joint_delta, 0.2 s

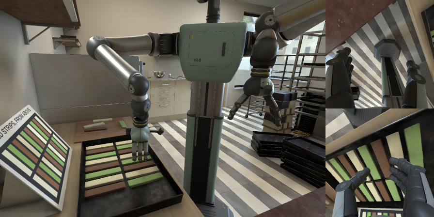R joints 85 44 -116 111 -72 -7 134, 392 -254 79, -16 -9 -98, 91 36 -18, 45, tips 0 -32 145, 23 31 147, 0 31 146, -23 31 146. L joints 126 38 -124 140 -62 10 -84, 360 175 276, 0 0 -100, 0 -100 0, 126, tips 0 76 145, 23 -74 147, 0 -74 147, -23 -74 147. Torso joints 837. Base. Camera 1014 14 472, -93 -25 -27, -27 96 2

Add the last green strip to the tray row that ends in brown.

R489590494578506458553501t500500500i500501500m500500500r500500500 L500500500499500500500500 B500500500
